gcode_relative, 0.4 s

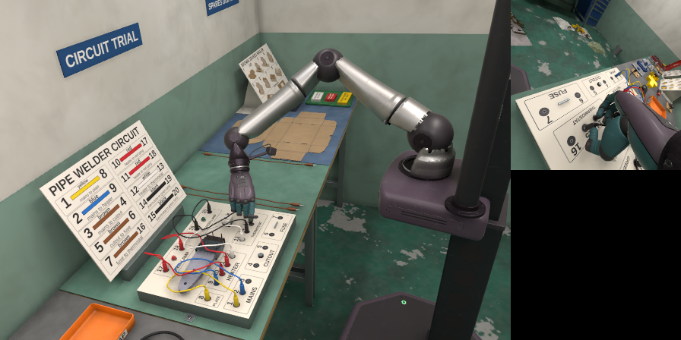R 498 250 854, 0 0 -100, -59 81 0, 12, tips 18 28 106, 17 66 108, 6 44 74, -9 40 66, -21 39 60. Base. Camera -59 1083 1591, 46 -73 -50, -86 -50 -7

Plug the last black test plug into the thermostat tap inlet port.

G91 G1 X4.7 Y1.4 Z-1.7 A0.0 B0.0 C0.0 S3.6
M100 (thumb) 0.0 3.5 0.0
M100 (index) 1.2 -6.4 0.2
M100 (ring) -1.0 0.1 0.1
